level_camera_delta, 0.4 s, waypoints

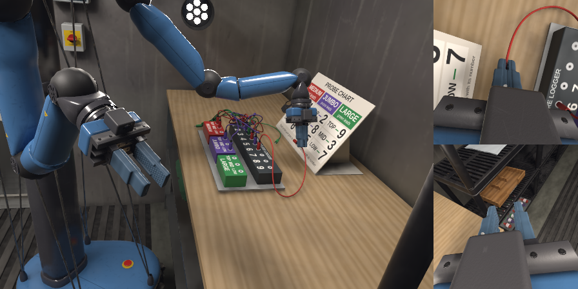R -71 273 413, 71 37 -61, -65 0 -76, 27. L 342 475 1018, 11 88 -45, -97 0 -23, 2. Base. Camera 581, 4 44 89, 100 -10 0

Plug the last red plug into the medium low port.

R500500500 L478552559497521500498 B500500500
